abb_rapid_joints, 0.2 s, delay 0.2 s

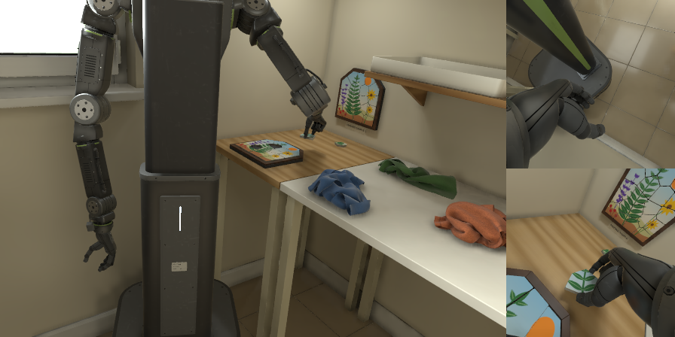R joints -42 29 33 109 27 -46 43, 280 -517 874, 16 13 -98, 65 -76 0, 26, tips 12 13 105, 12 66 105, 6 38 53, -9 35 47, -18 35 43. L joints -7 15 -104 26 -21 -12 35, -64 266 531, -8 60 -80, 6 80 60, 40, tips 13 -13 104, 18 -66 105, 3 -66 106, -10 -66 102, -23 -68 92. Torso joints 854. Base. Camera -1234 24 1335, 91 -19 -37, -18 -98 8
T_ROB_R: MoveAbsJ [-42.0,28.8,32.8,109.4,26.7,-46.2,43.5], vmax, fine, tool0;
T_ROB_R: g_MoveTo 26.0;
T_ROB_R: Set_thumb [12.5,13.1,104.8];
T_ROB_R: Set_index [12.4,65.7,105.5];
T_ROB_R: Set_middle [5.6,37.7,53.2];
T_ROB_R: Set_ring [-8.6,35.3,46.9];
T_ROB_R: Set_little [-18.3,35.0,42.8];
T_ROB_L: MoveAbsJ [-6.7,14.9,-104.3,25.9,-21.5,-12.3,34.9], vmax, fine, tool0;
T_ROB_L: g_MoveTo 40.3;
T_ROB_L: Set_thumb [12.7,-12.9,104.4];
T_ROB_L: Set_index [17.6,-65.5,105.2];
T_ROB_L: Set_middle [3.4,-65.9,105.8];
T_ROB_L: Set_ring [-10.4,-66.0,102.2];
T_ROB_L: Set_little [-22.9,-68.1,91.8];
Set_torso [854.1];
Set_base [0.0,0.0,0.0];

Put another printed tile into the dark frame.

T_ROB_R: MoveAbsJ [-33.7,9.2,25.3,121.9,-5.1,-63.8,63.4], vmax, fine, tool0;
T_ROB_R: g_MoveTo 10.8;
T_ROB_R: Set_thumb [12.7,22.6,103.7];
T_ROB_R: Set_index [13.3,56.0,104.4];
T_ROB_R: Set_middle [5.6,37.8,53.1];
T_ROB_R: Set_ring [-8.9,34.7,47.6];
T_ROB_R: Set_little [-17.8,34.5,43.0];
T_ROB_L: MoveAbsJ [-6.6,15.0,-104.4,26.1,-21.2,-12.4,34.7], vmax, fine, tool0;
T_ROB_L: g_MoveTo 40.2;
T_ROB_L: Set_thumb [12.8,-13.2,104.0];
T_ROB_L: Set_ring [-10.4,-65.9,102.2];
T_ROB_L: Set_little [-22.6,-67.3,92.1];
